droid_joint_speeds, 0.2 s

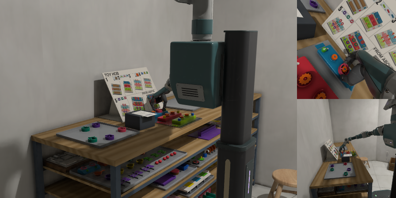R joints 57 69 -68 60 109 -46 -42, 577 -503 43, 0 0 -100, 94 34 0, 33, tips 15 21 124, 24 70 125, 6 69 124, -10 43 56, -22 42 51. Torso joints 687. Base. Camera -500 1061 484, 58 -79 -20, -80 -59 0

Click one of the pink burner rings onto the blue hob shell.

[0.06, 0.06, 0.01, 0.11, -0.08, -0.06, 0.11, 0.81, 0.000, 0.000, 0.000, 0.000, 0.000, 0.000, 0.000, 0.000, 0.000, 0.000, 0.000, 0.000, 0.000, 0.000, 0.000, 0.001, 0.000, 0.000, 0.00]
